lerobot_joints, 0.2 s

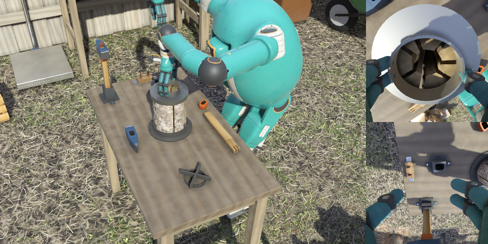R joints 101 93 -46 131 121 -102 -22, 326 -259 1076, 0 1 -100, 0 100 1, 63, tips 0 -40 146, 12 39 146, -12 39 146. L joints 106 50 -72 115 -84 90 -47, 403 57 938, -1 -1 -100, -71 -71 1, 87, tips 0 52 145, 12 -52 147, -12 -51 147. Torso joints 433. Base. Camera 904 1344 1879, -31 -71 -63, -91 40 -1
{"right_j1.pos": 100.9, "right_j2.pos": 93.4, "right_j3.pos": -46.2, "right_j4.pos": 131.3, "right_j5.pos": 121.0, "right_j6.pos": -102.3, "right_j7.pos": -21.6, "right_grip.pos": 50, "right_thumb_x.pos": 0.0, "right_thumb_y.pos": -40.2, "right_thumb_z.pos": 145.6, "right_index_x.pos": 11.5, "right_index_y.pos": 39.4, "right_index_z.pos": 146.4, "right_middle_x.pos": -11.5, "right_middle_y.pos": 39.4, "right_middle_z.pos": 146.4, "left_j1.pos": 105.6, "left_j2.pos": 50.1, "left_j3.pos": -71.6, "left_j4.pos": 115.4, "left_j5.pos": -84.2, "left_j6.pos": 89.6, "left_j7.pos": -46.5, "left_grip.pos": 69, "left_thumb_x.pos": 0.0, "left_thumb_y.pos": 52.5, "left_thumb_z.pos": 145.3, "left_index_x.pos": 11.5, "left_index_y.pos": -51.7, "left_index_z.pos": 146.7, "left_middle_x.pos": -11.5, "left_middle_y.pos": -51.1, "left_middle_z.pos": 146.6, "t1.pos": 433.1, "forward.pos": 0.0, "left.pos": 0.0, "turn_left.pos": 0.0}

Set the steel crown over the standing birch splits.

{"right_j1.pos": 100.9, "right_j2.pos": 93.4, "right_j3.pos": -46.2, "right_j4.pos": 131.3, "right_j5.pos": 121.0, "right_j6.pos": -102.2, "right_j7.pos": -21.6, "right_grip.pos": 50, "right_thumb_x.pos": 0.0, "right_thumb_y.pos": -41.0, "right_thumb_z.pos": 145.5, "right_index_x.pos": 11.5, "right_index_y.pos": 39.8, "right_index_z.pos": 146.5, "right_middle_x.pos": -11.5, "right_middle_y.pos": 39.8, "right_middle_z.pos": 146.5, "left_j1.pos": 105.1, "left_j2.pos": 50.0, "left_j3.pos": -71.9, "left_j4.pos": 115.5, "left_j5.pos": -84.9, "left_j6.pos": 89.2, "left_j7.pos": -46.5, "left_grip.pos": 57, "left_thumb_x.pos": 0.0, "left_thumb_y.pos": 11.8, "left_thumb_z.pos": 138.5, "left_index_x.pos": 11.5, "left_index_y.pos": -20.3, "left_index_z.pos": 143.8, "left_middle_x.pos": -11.5, "left_middle_y.pos": -18.8, "left_middle_z.pos": 142.6, "t1.pos": 433.2, "forward.pos": 0.0, "left.pos": -0.1, "turn_left.pos": 0.0}
